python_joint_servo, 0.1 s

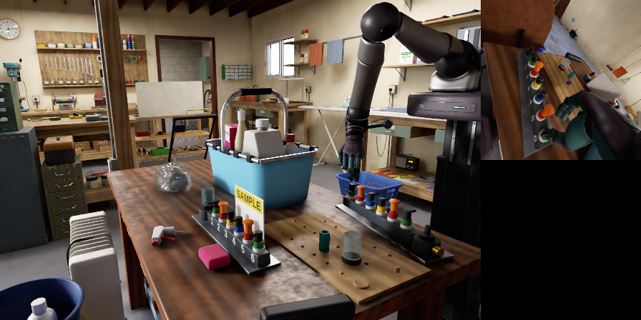R joints 2 75 -42 124 -63 -78 12, 345 -118 125, 0 0 -100, 80 60 0, 25, tips 15 27 124, 23 67 125, 6 67 125, -10 40 66, -21 39 59. Torso joints 845. Base. Camera 1165 652 435, -44 -87 -22, -89 45 -3
arm.servo_j([0.027, 1.306, -0.727, 2.164, -1.101, -1.362, 0.206])
arm.gripper.move(0.025)
arm.move_thumb(0.015, 0.027, 0.124)
arm.move_index(0.023, 0.067, 0.125)
arm.move_middle(0.006, 0.067, 0.125)
arm.move_ring(-0.010, 0.040, 0.066)
arm.move_little(-0.021, 0.039, 0.059)
torso.move(0.845)
base.move(0.000, 0.000, 0.000)

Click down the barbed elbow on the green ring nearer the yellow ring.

arm.servo_j([0.063, 1.343, -0.728, 2.126, -1.114, -1.374, 0.190])
arm.gripper.move(0.026)
arm.move_thumb(0.015, 0.026, 0.125)
arm.move_index(0.024, 0.068, 0.126)
arm.move_middle(0.006, 0.067, 0.126)
arm.move_ring(-0.011, 0.040, 0.066)
